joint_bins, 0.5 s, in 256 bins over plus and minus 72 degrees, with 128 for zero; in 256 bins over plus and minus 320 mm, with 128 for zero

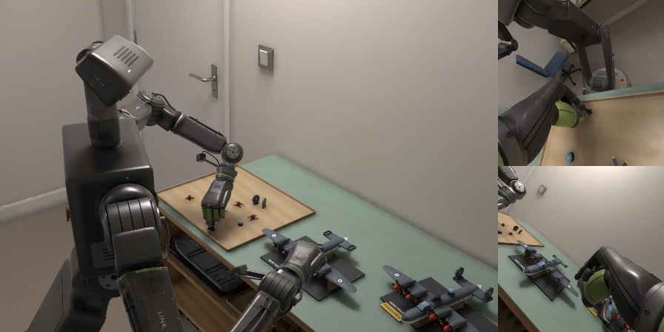R joints 3 51 -19 125 65 -25 -14, 440 -135 159, 45 47 -76, 55 53 65, 0, tips 21 44 80, 18 48 124, 6 44 74, -10 40 66, -22 38 59. L joints 74 67 -102 95 119 -77 -115, 323 314 29, -3 -2 -100, 69 73 -3, 0, tips 15 -42 124, 16 -54 125, 6 -44 69, -9 -41 61, -21 -40 55. Torso joints 460. Base. Camera -28 -1123 969, 28 85 -45, 95 -31 1

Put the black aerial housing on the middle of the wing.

128 128 128 128 128 128 128 0 128 128 128 128 128 128 128 128 128 128 128 128 128 128 128 128 127 128 126 128 128 127 1 128 129 128 128 127 128 128 128 128 128 128 128 128 128 128 128 128 128 128
